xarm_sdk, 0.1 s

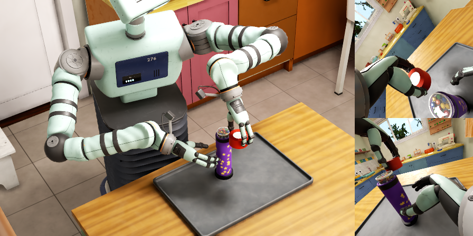R 569 91 110, -8 90 -42, 100 9 1, 60, tips 13 3 105, 18 75 105, 3 75 106. L 624 160 194, 0 0 -100, -97 -24 0, 49, tips 13 -7 105, 18 -68 105, 3 -69 105. Base. Camera 1823 -345 1270, -77 21 -61, 30 95 -6
right.set_servo_cartesian([569.2, 91.5, 109.5, 179.3, -64.9, 95.8])
right.set_gripper_position(635)
right.move_thumb(12.6, 2.6, 104.6)
right.move_index(17.7, 75.3, 105.5)
right.move_middle(3.5, 75.5, 105.5)
left.set_servo_cartesian([623.5, 160.4, 193.9, -179.7, 0.1, -76.2])
left.set_gripper_position(521)
left.move_thumb(12.9, -6.5, 104.7)
left.move_index(18.1, -68.3, 105.4)
left.move_middle(3.0, -68.7, 105.1)
base.move(0.0, 0.0, 0.0)

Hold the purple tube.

right.set_servo_cartesian([569.2, 91.6, 109.5, 179.3, -64.8, 95.8])
right.set_gripper_position(638)
right.move_thumb(12.7, 2.3, 104.6)
right.move_index(17.7, 75.5, 105.5)
right.move_middle(3.5, 75.7, 105.5)
left.set_servo_cartesian([615.1, 156.7, 209.2, -179.8, 0.1, -67.2])
left.set_gripper_position(368)
left.move_thumb(13.9, -22.4, 103.7)
left.move_index(17.1, -57.3, 104.3)
left.move_middle(3.2, -62.8, 104.0)
